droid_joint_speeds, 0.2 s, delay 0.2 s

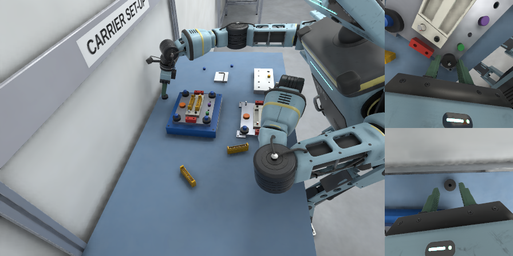R joints 117 22 -89 42 -97 75 -159, 743 -276 52, 27 0 -96, -1 -100 0, 47. L joints 108 16 -88 135 82 -97 42, 272 31 30, 0 0 -100, -97 -23 0, 39. Torso joints 384. Base. Camera 553 613 670, 6 -70 -71, -100 0 -9

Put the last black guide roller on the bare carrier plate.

[-0.10, -0.01, -0.01, -0.03, -0.02, -0.10, -0.01, 0.57, 0.07, -0.01, 0.10, 0.01, 0.13, -0.04, 0.02, 0.64, 0.000, 0.000, 0.000, 0.00]
